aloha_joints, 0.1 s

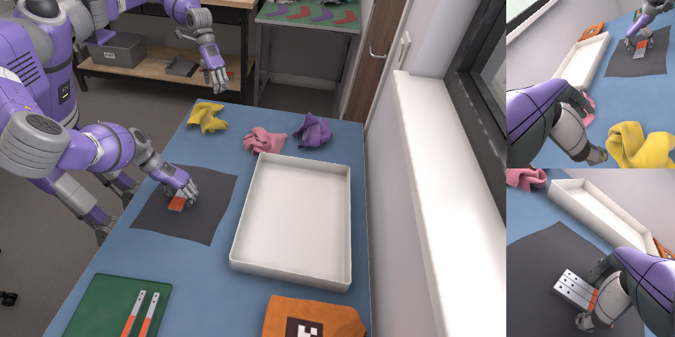R joints -66 141 48 121 18 -63 113, 445 -127 16, 2 0 -100, 100 4 2, 51, tips 15 13 124, 21 79 125, 4 79 125, -13 80 122. L joints 110 87 -94 124 91 -46 -10, 420 268 172, 0 0 -100, -71 70 0, 60, tips 15 -9 125, 21 -84 125, 4 -84 125, -12 -85 122. Torso joints 431. Base. Camera 790 -712 762, -15 71 -69, 97 24 3
[1.929, 1.512, -1.640, 2.157, 1.584, -0.794, -0.179, 0.63, 0.015, -0.009, 0.125, 0.021, -0.084, 0.125, 0.004, -0.084, 0.125, -0.012, -0.085, 0.122, -1.155, 2.455, 0.830, 2.120, 0.315, -1.100, 1.973, 0.53, 0.015, 0.013, 0.124, 0.021, 0.079, 0.125, 0.004, 0.079, 0.125, -0.013, 0.080, 0.122, 0.431, 0.000, 0.000, 0.000]

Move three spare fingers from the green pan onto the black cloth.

[1.928, 1.512, -1.640, 2.158, 1.584, -0.794, -0.179, 0.63, 0.015, -0.009, 0.125, 0.021, -0.084, 0.125, 0.004, -0.084, 0.125, -0.012, -0.085, 0.122, -1.135, 2.447, 0.833, 2.140, 0.332, -1.107, 1.964, 0.52, 0.015, 0.015, 0.124, 0.021, 0.079, 0.125, 0.004, 0.078, 0.125, -0.012, 0.080, 0.121, 0.431, 0.000, 0.000, 0.000]
